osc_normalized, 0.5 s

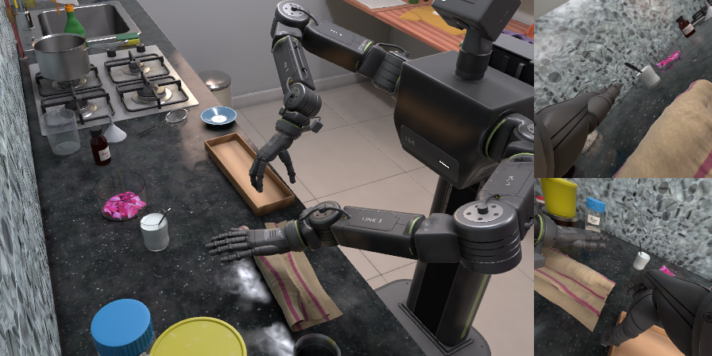R 471 -125 985, 3 34 -94, 100 -9 0, 72, tips 13 -3 105, 18 82 105, 3 82 105, -10 82 102, -23 82 89. L 624 19 929, 42 -20 -88, -80 38 -47, 25, tips 47 -87 62, 23 -120 81, 4 -129 86, -15 -121 82, -33 -102 74. Base. Camera 933 681 1686, -38 -71 -59, -88 47 0

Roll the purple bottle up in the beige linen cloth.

[0.000, 0.000, 0.000, 0.000, 0.000, 0.000, -0.79, 0.000, 0.000, 0.000, 0.000, 0.000, 0.000, 0.000, 0.000, 0.000, 0.000, 0.000, 0.000, 0.000, 0.000, 0.000, -0.035, 0.005, -0.278, 0.000, 0.000, 0.000, 0.38, 0.000, 0.000, 0.000, 0.000, 0.000, 0.000, 0.000, 0.000, 0.000, 0.000, 0.000, 0.000, -0.004, -0.008, -0.007, 0.000, 0.000, 0.000]
